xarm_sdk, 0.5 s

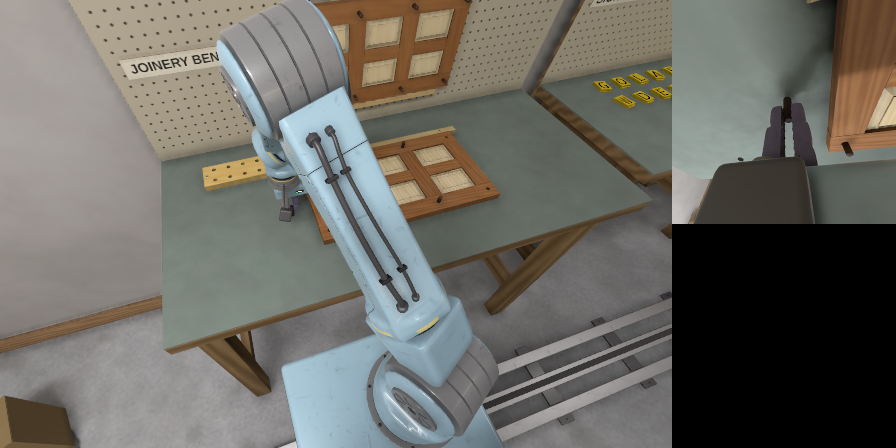R 514 112 32, -1 0 -100, 0 -100 0, 8. Base. Camera 10 162 634, 56 -19 -80, -31 -95 0
arm.set_servo_cartesian([513.9, 111.8, 32.4, -179.8, 0.3, 0.0])
arm.set_gripper_position(94)
base.move(0.0, 0.0, 0.0)

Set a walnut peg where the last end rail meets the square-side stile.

arm.set_servo_cartesian([523.6, 74.4, 80.1, -179.8, 0.3, 0.0])
arm.set_gripper_position(1)
base.move(0.0, 0.2, 0.0)
